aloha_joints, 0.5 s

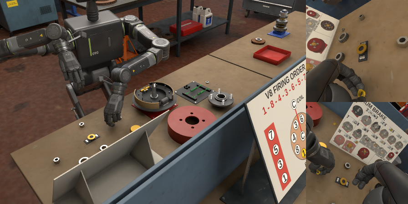R joints 131 69 -95 128 84 -85 60, 422 -263 1041, 0 0 -100, 100 -2 0, 43, tips 15 17 125, 23 76 125, 7 76 125, -10 41 66, -21 39 60. L joints 91 1 -90 76 68 -54 27, 521 -171 842, 0 0 -100, -60 80 0, 8, tips 15 -35 124, 24 -59 126, 6 -55 125, -10 -40 59, -21 -40 54. Torso joints 210. Base. Camera 1436 -537 1639, -68 44 -58, 56 83 -3
[1.589, 0.024, -1.574, 1.334, 1.186, -0.945, 0.479, 0.08, 0.015, -0.035, 0.124, 0.024, -0.059, 0.126, 0.006, -0.055, 0.125, -0.010, -0.040, 0.059, -0.021, -0.040, 0.054, 2.295, 1.199, -1.664, 2.231, 1.463, -1.489, 1.053, 0.45, 0.015, 0.017, 0.125, 0.023, 0.076, 0.125, 0.007, 0.076, 0.125, -0.010, 0.041, 0.066, -0.021, 0.039, 0.060, 0.210, 0.000, 0.000, 0.000]

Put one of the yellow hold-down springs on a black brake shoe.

[1.739, 0.084, -1.482, 1.421, 1.291, -1.090, 0.524, 0.00, 0.016, -0.039, 0.123, 0.023, -0.055, 0.124, 0.006, -0.054, 0.124, -0.010, -0.042, 0.060, -0.021, -0.040, 0.053, 2.292, 1.199, -1.665, 2.233, 1.460, -1.487, 1.056, 0.45, 0.015, 0.017, 0.125, 0.023, 0.076, 0.125, 0.007, 0.076, 0.125, -0.010, 0.041, 0.065, -0.021, 0.039, 0.060, 0.211, 0.000, 0.000, 0.000]
